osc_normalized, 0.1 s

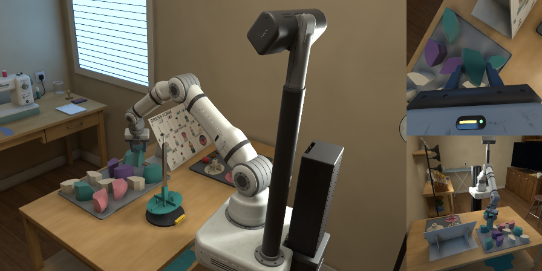R 738 -211 177, 19 -28 -94, -83 -56 0, 48. Base. Camera -305 964 977, 46 -78 -42, -86 -52 4

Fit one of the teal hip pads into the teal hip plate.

[-0.095, 0.152, 0.026, 0.006, 0.006, -0.054, 0.23, 0.000, 0.000, 0.000]
